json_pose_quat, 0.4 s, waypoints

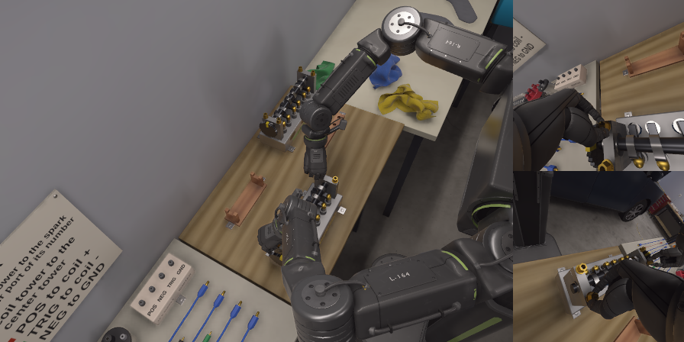R 472 -26 159, 10 -20 -98, -43 88 -22, 2, tips 12 28 104, 14 49 105, 5 37 59, -8 34 52, -17 33 47. L 492 229 159, -19 -9 -98, -88 -44 21, 2, tips 12 -28 104, 13 -48 105, 6 -37 57, -8 -33 51, -18 -33 46. Base. Camera 275 560 1108, 33 -45 -83, -88 -46 -10
{"right": {"position": [0.472, -0.026, 0.159], "rotation": [0.025, -0.225, 0.968, -0.108], "gripper": 0.002, "thumb": [0.012, 0.028, 0.104], "index": [0.014, 0.049, 0.105], "middle": [0.005, 0.037, 0.059], "ring": [-0.008, 0.034, 0.052], "little": [-0.017, 0.033, 0.047]}, "left": {"position": [0.492, 0.229, 0.159], "rotation": [0.089, 0.845, -0.524, -0.056], "gripper": 0.002, "thumb": [0.012, -0.028, 0.104], "index": [0.013, -0.048, 0.105], "middle": [0.006, -0.037, 0.057], "ring": [-0.008, -0.033, 0.051], "little": [-0.018, -0.033, 0.046]}, "base": [0.000, 0.000, 0.000]}

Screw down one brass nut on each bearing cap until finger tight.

{"right": {"position": [0.475, -0.026, 0.160], "rotation": [-0.016, 0.179, 0.978, -0.106], "gripper": 0.000, "thumb": [0.015, 0.051, 0.093], "index": [0.018, 0.025, 0.093], "middle": [0.005, 0.037, 0.056], "ring": [-0.008, 0.034, 0.050], "little": [-0.017, 0.033, 0.045]}, "left": {"position": [0.492, 0.227, 0.158], "rotation": [0.061, 0.573, -0.813, -0.086], "gripper": 0.000, "thumb": [0.016, -0.055, 0.092], "index": [0.018, -0.024, 0.092], "middle": [0.006, -0.037, 0.054], "ring": [-0.008, -0.034, 0.048], "little": [-0.018, -0.033, 0.044]}}
